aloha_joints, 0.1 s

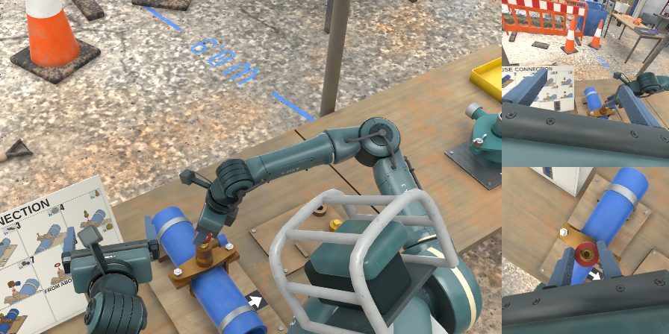R joints 115 13 -99 94 -78 68 36, 464 63 234, 26 26 -93, 71 -71 0, 36. L joints 25 98 44 124 -72 72 30, 330 291 535, 90 -33 -29, -35 -94 -1, 110. Torso joints 342. Base. Camera -317 457 1327, 58 -39 -71, -54 -84 2
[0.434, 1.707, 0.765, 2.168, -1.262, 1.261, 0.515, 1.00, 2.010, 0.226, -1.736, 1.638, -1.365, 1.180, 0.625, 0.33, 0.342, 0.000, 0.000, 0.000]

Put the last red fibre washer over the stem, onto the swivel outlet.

[0.435, 1.706, 0.765, 2.168, -1.262, 1.261, 0.515, 1.00, 2.004, 0.226, -1.736, 1.638, -1.368, 1.177, 0.616, 0.24, 0.342, 0.000, 0.000, 0.000]
